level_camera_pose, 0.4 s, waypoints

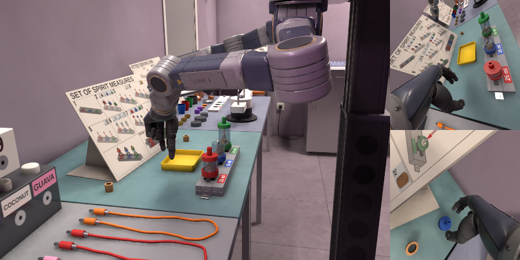R -236 383 1497, 0 100 0, -98 0 -19, 56, tips 15 11 124, 24 82 125, 6 82 125, -10 40 66, -22 39 59. L -80 313 892, 0 100 0, 27 0 -96, 52, tips 15 -13 124, 23 -80 125, 6 -80 125, -10 -41 66, -22 -39 59. Base. Camera 447, -1 28 96, 100 4 0
R441596624500600500402500481056t500500500i500500500m500500500r500500500l500500500 L480578473500600500527500404052t500500500i500500500m500500500r500500500l500500500 B500500500

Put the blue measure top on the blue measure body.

R441607624500600500402500481056l501500500 Lm500499500l501500500
